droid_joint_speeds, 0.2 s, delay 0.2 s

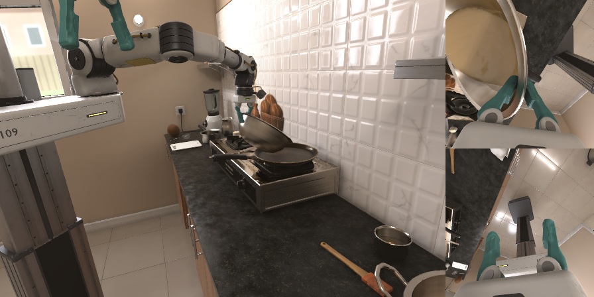R joints 48 50 92 96 130 -87 -131, 455 -86 592, 0 0 -100, 0 -100 0, 72. L joints 7 84 -75 80 -100 -80 57, 379 533 352, -4 -8 -100, -61 -79 9, 4. Torso joints 992. Camera 772 -334 543, -47 83 -30, 88 47 -8

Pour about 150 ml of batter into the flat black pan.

[-0.01, 0.00, 0.00, -0.01, 0.00, 0.00, 0.00, 0.00, 0.01, 0.00, 0.00, -0.01, 0.00, 0.00, 0.00, 1.00, 0.000]
